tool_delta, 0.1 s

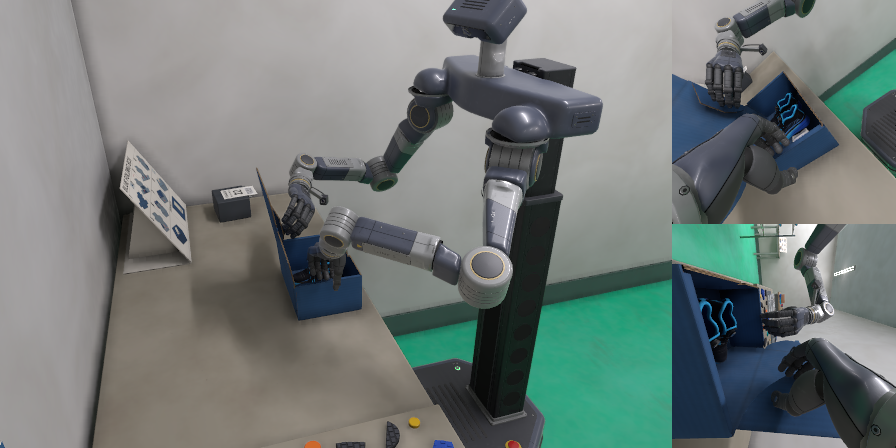R -140 675 1271, -52 57 -63, 58 -31 -76, 30, tips 14 25 125, 21 70 126, 4 70 125, -12 71 122, -27 72 109. L -22 721 1108, -2 100 3, 26 3 -96, 33, tips 15 -24 124, 21 -74 127, 4 -69 124, -12 -71 122, -27 -73 109. Base. Camera 816, -1 46 89, 100 2 0

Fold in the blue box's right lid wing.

R520504477500505503503t499498500i500500500m500501500r500500499l500500500 L500505511496501500501t500500500i500504499m500496503r500499500l500499500 B500500500
